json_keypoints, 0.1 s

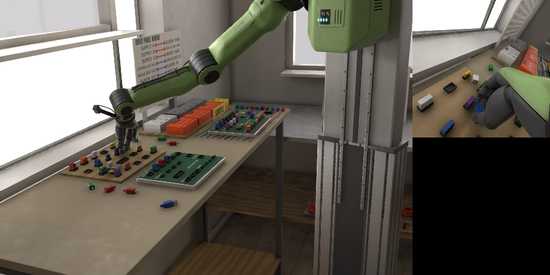R 374 -636 34, 9 -14 -99, -82 -58 0, 14, tips 15 31 124, 24 59 125, 6 61 125, -10 42 57. Base. Camera 1311 617 545, -70 -65 -30, -67 74 -4
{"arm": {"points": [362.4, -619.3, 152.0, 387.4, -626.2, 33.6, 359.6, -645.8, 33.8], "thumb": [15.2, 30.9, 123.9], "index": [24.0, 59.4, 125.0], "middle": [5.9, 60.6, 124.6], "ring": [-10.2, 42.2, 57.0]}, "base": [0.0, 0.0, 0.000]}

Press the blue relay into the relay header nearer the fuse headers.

{"arm": {"points": [363.2, -618.9, 159.3, 381.6, -630.8, 40.8, 365.4, -642.5, 41.2], "thumb": [17.0, 46.3, 119.3], "index": [22.4, 50.7, 122.1], "middle": [6.3, 54.0, 122.2], "ring": [-10.2, 42.3, 56.7]}}
